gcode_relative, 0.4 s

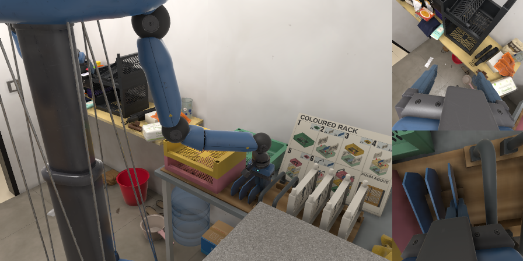R 230 -587 844, 15 -7 -99, -45 -89 0, 7. L 592 361 1172, 64 9 -77, 14 -99 0, 94. Base. Camera -852 -557 1624, 87 19 -45, 21 -98 0

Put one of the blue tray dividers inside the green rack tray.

T1 G91 G1 X16.6 Y-7.6 Z54.0 A0.0 B0.0 C0.0 S0.0
